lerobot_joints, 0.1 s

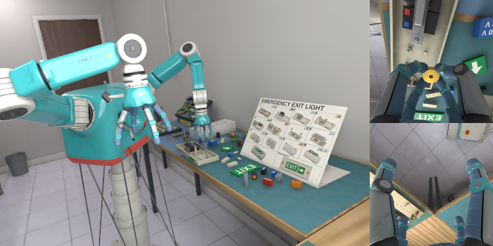R joints 96 95 -69 111 114 -101 -10, 381 -395 311, 1 1 -100, 64 77 1, 126, tips 0 -73 123, 72 0 123, 0 72 123, -72 0 123. L joints 123 53 -134 125 -76 40 172, 370 217 92, 0 0 -100, -15 99 0, 20, tips 0 16 123, 16 0 123, 0 -17 122, -17 0 123. Torso joints 376. Base. Camera 691 -941 486, -33 91 -25, 94 31 -11
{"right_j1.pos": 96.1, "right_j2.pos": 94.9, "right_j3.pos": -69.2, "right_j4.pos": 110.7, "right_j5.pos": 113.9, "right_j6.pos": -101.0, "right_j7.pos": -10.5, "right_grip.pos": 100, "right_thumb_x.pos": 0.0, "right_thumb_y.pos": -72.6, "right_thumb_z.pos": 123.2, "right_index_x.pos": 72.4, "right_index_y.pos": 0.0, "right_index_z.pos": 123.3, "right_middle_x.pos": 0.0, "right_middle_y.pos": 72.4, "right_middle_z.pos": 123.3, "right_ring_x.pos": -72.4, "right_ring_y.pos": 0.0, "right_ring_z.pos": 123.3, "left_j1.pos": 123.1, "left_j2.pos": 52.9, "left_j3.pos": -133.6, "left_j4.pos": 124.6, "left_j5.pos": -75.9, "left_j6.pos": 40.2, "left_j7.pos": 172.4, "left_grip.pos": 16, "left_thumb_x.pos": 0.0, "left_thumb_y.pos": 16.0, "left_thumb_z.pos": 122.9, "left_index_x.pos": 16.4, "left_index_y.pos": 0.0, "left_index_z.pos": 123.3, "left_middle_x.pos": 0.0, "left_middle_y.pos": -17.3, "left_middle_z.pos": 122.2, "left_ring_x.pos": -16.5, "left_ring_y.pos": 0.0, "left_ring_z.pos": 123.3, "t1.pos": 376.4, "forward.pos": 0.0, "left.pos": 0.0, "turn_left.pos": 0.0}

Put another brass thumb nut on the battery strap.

{"right_j1.pos": 96.0, "right_j2.pos": 94.6, "right_j3.pos": -69.3, "right_j4.pos": 110.4, "right_j5.pos": 113.8, "right_j6.pos": -100.9, "right_j7.pos": -10.6, "right_grip.pos": 100, "right_thumb_x.pos": 0.0, "right_thumb_y.pos": -72.5, "right_thumb_z.pos": 123.2, "right_index_x.pos": 72.3, "right_index_y.pos": 0.0, "right_index_z.pos": 123.3, "right_middle_x.pos": 0.0, "right_middle_y.pos": 72.3, "right_middle_z.pos": 123.3, "right_ring_x.pos": -72.3, "right_ring_y.pos": 0.0, "right_ring_z.pos": 123.3, "left_j1.pos": 122.9, "left_j2.pos": 52.8, "left_j3.pos": -133.5, "left_j4.pos": 124.2, "left_j5.pos": -75.6, "left_j6.pos": 40.4, "left_j7.pos": 172.1, "left_grip.pos": 4, "left_thumb_x.pos": 0.0, "left_thumb_y.pos": 5.6, "left_thumb_z.pos": 117.5, "left_index_x.pos": -0.9, "left_index_y.pos": 0.5, "left_index_z.pos": 114.8, "left_middle_x.pos": 0.0, "left_middle_y.pos": -4.1, "left_middle_z.pos": 115.9, "left_ring_x.pos": -0.2, "left_ring_y.pos": 0.5, "left_ring_z.pos": 115.0, "t1.pos": 376.3, "forward.pos": -36.6, "left.pos": -0.6, "turn_left.pos": 0.5}
